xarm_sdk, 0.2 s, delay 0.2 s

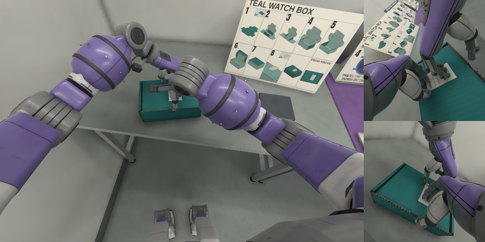R 441 -11 947, -7 11 -99, 100 1 -7, 51, tips 15 14 124, 21 79 125, 4 80 125, -12 80 121. L 534 -5 946, 7 3 -100, -10 99 3, 18, tips 15 -30 124, 24 -63 125, 7 -63 126, -10 -40 66. Base. Head -6 60. Camera 101 -7 1389, 50 -5 -87, -10 -99 0
right.set_servo_cartesian([441.1, -10.8, 946.6, -175.8, -6.6, 90.3])
right.set_gripper_position(447)
right.move_thumb(15.4, 14.0, 123.9)
right.move_index(21.0, 79.5, 125.2)
right.move_middle(3.7, 79.5, 124.7)
right.move_ring(-12.3, 79.9, 121.5)
left.set_servo_cartesian([534.1, -5.2, 945.9, 178.4, 4.4, -174.6])
left.set_gripper_position(158)
left.move_thumb(15.3, -30.2, 124.3)
left.move_index(23.7, -63.1, 125.5)
left.move_middle(6.7, -63.1, 125.7)
left.move_ring(-10.1, -40.2, 65.9)
base.move(0.0, 0.0, 0.0)
head.move(-5.8, 60.2)

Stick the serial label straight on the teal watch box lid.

right.set_servo_cartesian([441.8, -10.9, 940.1, -176.3, -6.5, 90.4])
right.set_gripper_position(448)
right.move_thumb(15.4, 14.6, 124.2)
right.move_index(20.9, 79.5, 125.2)
right.move_middle(3.7, 79.7, 124.8)
right.move_ring(-12.3, 80.2, 121.5)
left.set_servo_cartesian([534.3, -3.9, 940.1, 177.6, 4.5, -174.6])
left.set_gripper_position(180)
left.move_thumb(15.8, -30.0, 124.4)
left.move_index(24.1, -67.0, 126.6)
left.move_middle(6.7, -63.0, 125.7)
left.move_ring(-10.1, -40.2, 66.3)
base.move(-0.1, 0.0, 0.0)
